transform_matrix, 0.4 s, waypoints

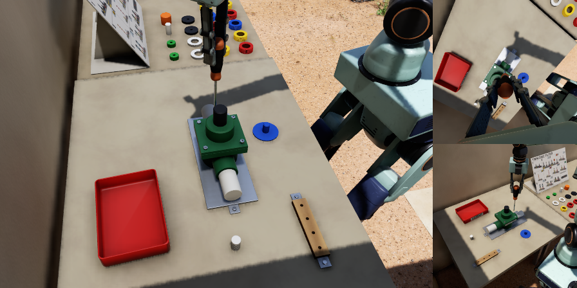R 458 -98 278, -1 0 -100, -80 -61 0, 32. Base. Camera 726 516 717, -27 -62 -74, -92 40 1
matrix: 0.605 -0.796 -0.007 0.458 -0.796 -0.605 0.001 -0.098 -0.005 0.005 -1.000 0.278; gripper: 0.032
base: 0.000 0.000 0.000

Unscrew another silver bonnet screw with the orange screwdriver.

matrix: -0.256 -0.967 0.000 0.494 -0.967 0.256 0.002 -0.094 -0.002 0.000 -1.000 0.276; gripper: 0.024
